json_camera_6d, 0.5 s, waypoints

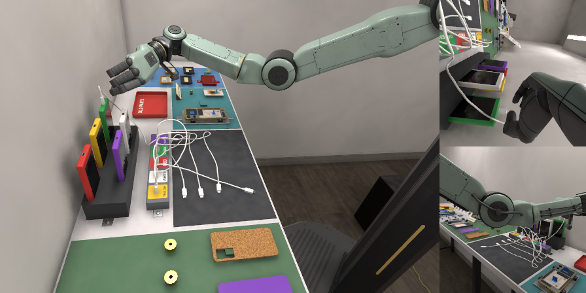R -303 -153 701, -87 50 -1, 25 41 -88, 10, tips 22 36 129, 24 77 130, 8 53 90, -13 49 79. Base. Camera 532, 9 -79 -61
{"arm": {"position": [-0.303, -0.153, 0.701], "rotation": [0.434, 0.761, 0.482, 0.249, 0.412, -0.876], "gripper": 0.010, "thumb": [0.022, 0.036, 0.129], "index": [0.024, 0.077, 0.130], "middle": [0.008, 0.053, 0.090], "ring": [-0.013, 0.049, 0.079]}, "base": [0.000, 0.000, 0.000]}

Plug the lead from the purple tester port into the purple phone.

{"arm": {"position": [-0.300, -0.154, 0.701], "rotation": [0.433, 0.762, 0.481, 0.253, 0.410, -0.877], "gripper": 0.009, "thumb": [0.022, 0.037, 0.129], "index": [0.024, 0.077, 0.130], "middle": [0.007, 0.053, 0.090], "ring": [-0.013, 0.049, 0.079]}, "base": [0.000, 0.000, 0.000]}
